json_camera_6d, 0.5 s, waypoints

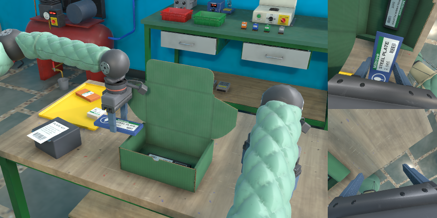R 245 173 817, -1 87 49, 65 38 -66, 110. L -148 47 1114, -1 87 49, -40 44 -80, 59. Base. Camera 707, 1 -87 -49
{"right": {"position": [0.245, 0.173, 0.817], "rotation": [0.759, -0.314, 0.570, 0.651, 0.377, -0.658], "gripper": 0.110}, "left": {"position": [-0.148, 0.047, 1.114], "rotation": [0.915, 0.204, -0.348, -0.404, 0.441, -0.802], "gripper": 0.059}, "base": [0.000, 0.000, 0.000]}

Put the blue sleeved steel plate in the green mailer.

{"right": {"position": [0.245, 0.174, 0.817], "rotation": [0.759, -0.316, 0.570, 0.651, 0.377, -0.659], "gripper": 0.110}, "left": {"position": [0.003, 0.085, 1.044], "rotation": [0.909, 0.207, -0.362, -0.417, 0.443, -0.794], "gripper": 0.053}, "base": [0.000, 0.000, 0.000]}
